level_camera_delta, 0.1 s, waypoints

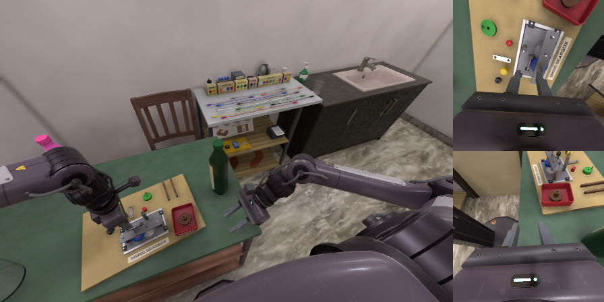R 13 574 216, -71 64 -30, -39 0 92, 40. L -324 565 215, 0 100 0, 61 0 -79, 32. Base. Camera 665, 0 73 68, 100 0 0

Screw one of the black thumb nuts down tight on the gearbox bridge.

R499500501 L410527528500458500500 B500500500
